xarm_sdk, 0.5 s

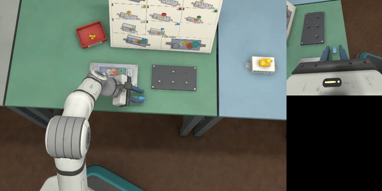R 570 60 41, 31 -64 -71, -90 -43 -1, 30. Camera 281 -100 1291, 23 12 -97, 48 -88 1
arm.set_servo_cartesian([569.8, 60.1, 40.8, -179.6, -45.1, -64.7])
arm.set_gripper_position(232)

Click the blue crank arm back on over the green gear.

arm.set_servo_cartesian([569.7, 61.0, 26.3, -179.7, -45.1, -64.7])
arm.set_gripper_position(202)
